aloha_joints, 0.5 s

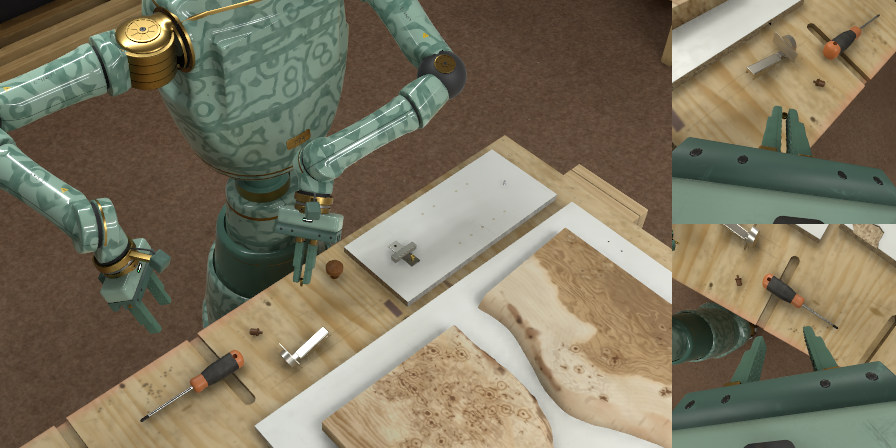R joints 86 100 -92 116 -105 74 -49, 356 -462 1056, 27 21 -94, 67 -74 3, 50. L joints 75 -3 -102 93 -161 64 41, 397 -194 973, 38 -52 -76, -81 -58 0, 8. Torso joints 416. Base. Camera 1263 -820 2274, -52 43 -74, 64 76 -1
[1.305, -0.045, -1.779, 1.620, -2.811, 1.117, 0.712, 0.07, 1.497, 1.746, -1.598, 2.022, -1.841, 1.287, -0.862, 0.45, 0.416, 0.000, 0.000, 0.000]

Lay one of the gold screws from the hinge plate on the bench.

[1.182, -0.122, -1.832, 1.422, -2.863, 0.936, 0.720, 0.00, 1.593, 1.845, -1.660, 2.105, -1.873, 1.274, -0.672, 0.45, 0.417, 0.000, 0.000, 0.000]
